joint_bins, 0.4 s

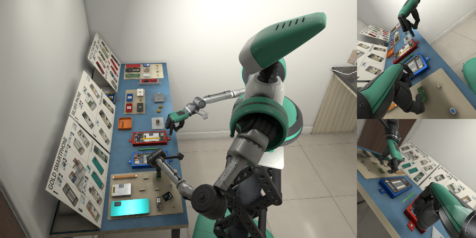R joints -3 45 -27 115 53 -26 -18, 417 -103 924, 31 31 -90, 65 62 44, 0, tips 21 44 80, 17 47 124, 6 44 74, -10 40 66, -22 39 59. L joints 31 52 -56 104 73 -48 -32, 408 132 887, 0 0 -100, -39 92 0, 29, tips 15 -16 107, 16 -78 107, 7 -43 74, -10 -40 66, -21 -39 59. Torso joints 384. Base. Camera 88 1031 1941, 19 -76 -62, -97 -26 2

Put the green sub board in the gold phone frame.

128 128 128 128 127 128 128 0 128 128 128 128 128 128 128 128 128 128 128 128 128 128 128 124 132 130 121 140 132 110 80 128 128 128 128 128 128 128 128 128 128 128 128 128 128 128 128 128 128 128
